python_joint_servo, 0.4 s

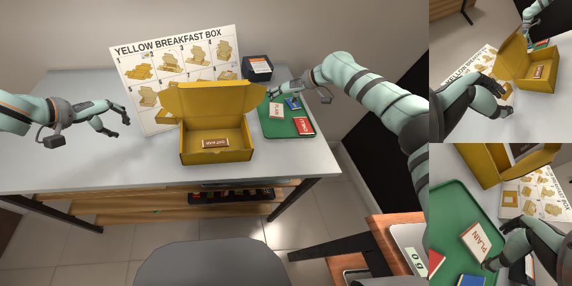R joints 63 54 -55 55 128 -64 -68, 638 -305 931, 33 -7 -94, 21 98 0, 71, tips 13 -2 104, 17 81 105, 4 81 105. L joints 129 85 -146 126 36 -1 78, 438 217 1038, 6 -28 -96, -81 55 -21, 28, tips 13 -19 105, 18 -60 105, 3 -60 105. Torso joints 285. Base. Camera 113 -5 1403, 58 -4 -81, -7 -100 1
right.servo_j([1.099, 0.936, -0.962, 0.966, 2.233, -1.120, -1.182])
right.gripper.move(0.071)
right.move_thumb(0.013, -0.002, 0.104)
right.move_index(0.017, 0.081, 0.105)
right.move_middle(0.004, 0.081, 0.105)
left.servo_j([2.252, 1.490, -2.543, 2.196, 0.635, -0.016, 1.365])
left.gripper.move(0.028)
left.move_thumb(0.013, -0.019, 0.105)
left.move_index(0.018, -0.060, 0.105)
left.move_middle(0.003, -0.060, 0.105)
torso.move(0.285)
base.move(0.000, 0.000, 0.000)

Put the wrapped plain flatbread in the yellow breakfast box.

right.servo_j([1.090, 0.906, -0.961, 0.934, 2.217, -1.100, -1.198])
right.move_middle(0.004, 0.082, 0.105)
left.servo_j([2.251, 1.490, -2.543, 2.196, 0.635, -0.016, 1.365])
left.gripper.move(0.027)
left.move_thumb(0.012, -0.020, 0.104)
left.move_middle(0.003, -0.060, 0.106)
